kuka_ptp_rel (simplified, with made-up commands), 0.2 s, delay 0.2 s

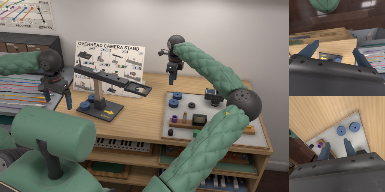R joints 115 24 -105 80 -67 90 -40, 869 -46 190, 0 0 -100, 100 6 0, 44. L joints 139 73 -100 141 128 -102 71, 393 300 237, 0 0 -100, 0 100 0, 110. Torso joints 472. Base. Camera -276 -446 966, 72 36 -59, 45 -89 2

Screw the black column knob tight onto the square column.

R: PTP_REL {A1 -1.87, A2 1.53, A3 -0.69, A4 -1.05, A5 -1.96, A6 -1.08, A7 -6.85}
L: PTP_REL {A1 0.05, A2 -0.02, A3 0.04, A4 -0.09, A5 0.08, A6 -0.07, A7 -0.03}
SET_torso({t1 -1.0})
